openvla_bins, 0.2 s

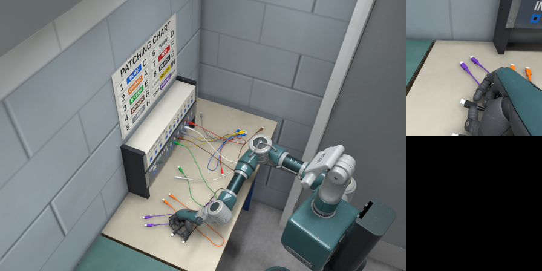R -111 386 1488, -47 81 35, -72 -58 39, 3, tips 17 34 106, 18 60 108, 7 43 71, -10 40 63, -21 40 57. Base. Camera 1345, 4 -69 -72

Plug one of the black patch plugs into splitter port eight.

128 128 128 128 128 128 13 128 128 128 128 128 128 127 129 129 128 128 128 128 128 130 128 128 128
